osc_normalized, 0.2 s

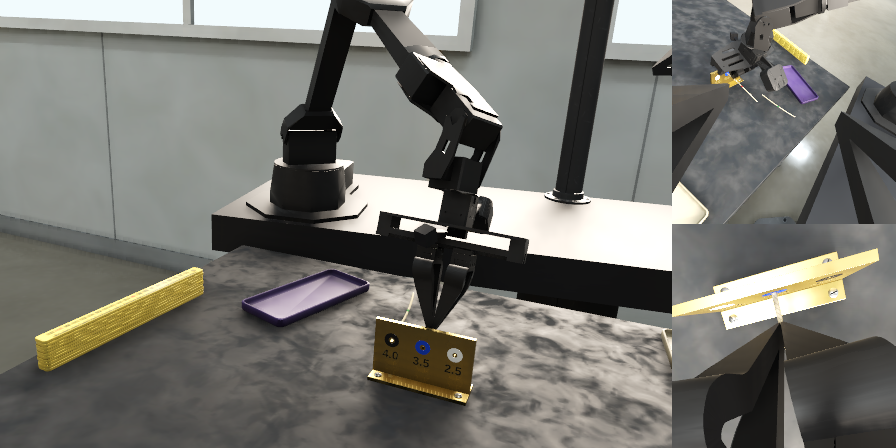R 500 -197 855, 30 -8 -95, -16 -99 3, 0. L 283 39 1107, 38 -85 -37, -91 -42 3, 66. Camera 1075 -161 1130, -93 -23 -29, -26 97 4

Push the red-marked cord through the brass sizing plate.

[0.018, -0.005, -0.003, 0.000, 0.000, 0.000, 1.00, 0.000, 0.000, 0.000, 0.000, 0.000, 0.000, -1.00]
